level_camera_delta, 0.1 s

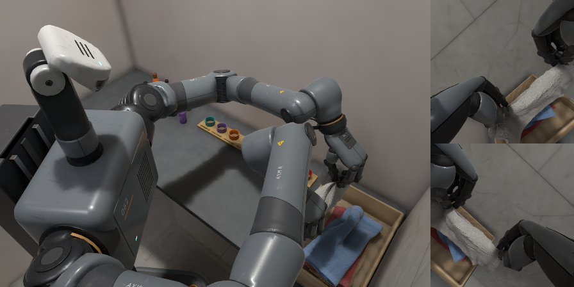R 166 651 372, -1 100 -1, 82 1 -57, 0, tips 15 48 120, 25 59 124, 6 59 124, -13 54 121. L 278 653 494, -1 100 1, -71 -1 71, 0, tips 20 -43 122, 25 -60 125, 6 -57 124, -13 -52 121. Base. Camera 933, -3 72 69, 100 4 0

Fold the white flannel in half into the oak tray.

R500500500t508529482i498478490m500489495r500501500 L500500500500500500500t503466479i498527487m500510495r500499500 B500500500
